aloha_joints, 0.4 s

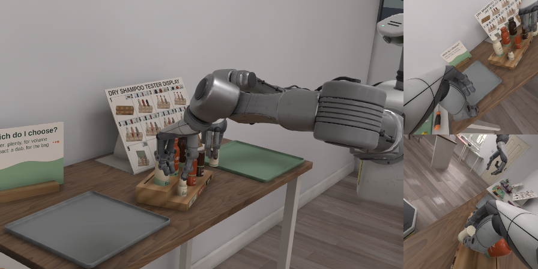R joints 65 39 -47 109 93 -76 -20, 576 -5 975, -1 -1 -100, -11 99 -1, 19, tips 16 32 134, 26 68 135, 7 68 135, -11 47 60. L joints 78 111 -79 139 79 -46 41, 502 398 1053, -1 0 -100, -97 25 1, 31, tips 15 -27 134, 26 -74 135, 7 -74 135, -11 -44 71. Torso joints 679. Base. Camera -22 1462 1497, 39 -88 -28, -90 -42 7
[1.362, 1.939, -1.371, 2.422, 1.373, -0.811, 0.712, 0.30, 0.015, -0.027, 0.134, 0.026, -0.074, 0.135, 0.007, -0.074, 0.135, -0.011, -0.044, 0.071, 1.132, 0.685, -0.822, 1.898, 1.621, -1.324, -0.352, 0.19, 0.016, 0.032, 0.134, 0.026, 0.068, 0.135, 0.007, 0.068, 0.135, -0.011, 0.047, 0.060, 0.679, 0.000, 0.000, 0.000]

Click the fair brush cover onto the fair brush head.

[1.362, 1.939, -1.371, 2.424, 1.373, -0.811, 0.713, 0.30, 0.014, -0.027, 0.134, 0.026, -0.074, 0.135, 0.007, -0.074, 0.135, -0.011, -0.044, 0.071, 1.272, 0.459, -0.873, 1.638, 1.574, -1.313, -0.373, 0.04, 0.016, 0.051, 0.128, 0.024, 0.058, 0.132, 0.007, 0.059, 0.132, -0.011, 0.047, 0.060, 0.679, 0.000, 0.000, 0.000]
